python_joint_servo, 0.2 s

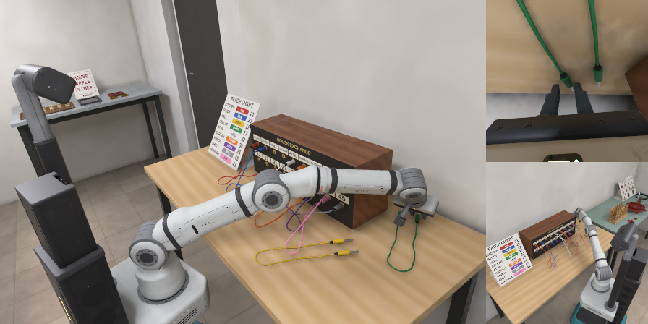R joints 48 62 36 32 60 -59, 691 -550 29, 61 1 -79, -1 100 1, 24. Torso joints 290. Base. Camera -279 -789 682, 62 65 -43, 68 -72 -11
arm.servo_j([0.841, 1.077, 0.623, 0.563, 1.052, -1.034])
arm.gripper.move(0.024)
torso.move(0.290)
base.move(0.000, 0.000, 0.000)

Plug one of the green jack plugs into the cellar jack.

arm.servo_j([0.840, 1.088, 0.632, 0.568, 1.040, -1.048])
